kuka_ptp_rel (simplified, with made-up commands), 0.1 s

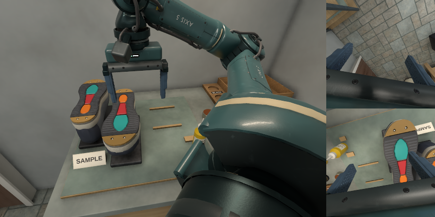R joints 103 75 -70 123 -68 114 -80, 319 -318 257, 1 0 -100, 72 69 0, 110. L joints -35 135 47 93 126 -90 34, 451 284 292, 0 0 -100, 0 100 0, 110. Torso joints 379. Base. Head -56 37. Camera 78 -72 471, 45 -66 -60, -83 -56 0

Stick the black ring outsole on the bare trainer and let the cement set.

; hold
